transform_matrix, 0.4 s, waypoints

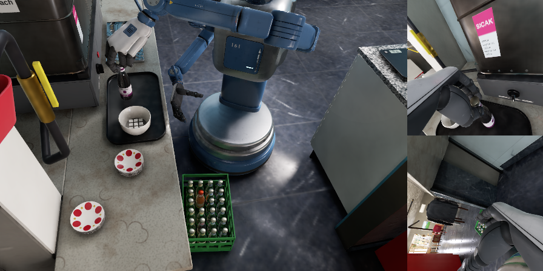R 260 -224 540, 38 92 7, 86 -32 -41, 136, tips 21 -16 175, 30 148 177, 6 149 178, -18 150 173, -40 147 146. L 597 -403 1015, 1 -25 -97, -93 35 -10, 18, tips 22 -43 176, 34 -81 178, 9 -84 178, -14 -61 80, -31 -59 72. Camera 1381 156 1726, -61 -16 -77, -32 95 5
right matrix: 0.354 0.857 0.375 0.260 -0.210 -0.318 0.924 -0.224 0.911 -0.406 0.068 0.540; gripper: 0.136; thumb: 0.021 -0.016 0.175; index: 0.030 0.148 0.177; middle: 0.006 0.149 0.178; ring: -0.018 0.150 0.173; little: -0.040 0.147 0.146
left matrix: -0.358 -0.934 0.005 0.597 -0.904 0.345 -0.253 -0.403 0.235 -0.096 -0.967 1.015; gripper: 0.018; thumb: 0.022 -0.043 0.176; index: 0.034 -0.081 0.178; middle: 0.009 -0.084 0.178; ring: -0.014 -0.061 0.080; little: -0.031 -0.059 0.072

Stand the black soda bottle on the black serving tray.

right matrix: 0.353 0.857 0.375 0.260 -0.208 -0.319 0.925 -0.224 0.912 -0.405 0.065 0.540; thumb: 0.021 -0.015 0.175
left matrix: -0.358 -0.934 0.005 0.597 -0.904 0.345 -0.253 -0.402 0.235 -0.095 -0.967 1.015; gripper: 0.021; thumb: 0.022 -0.041 0.176; index: 0.035 -0.082 0.177; middle: 0.009 -0.087 0.177; ring: -0.014 -0.060 0.080; little: -0.030 -0.059 0.073
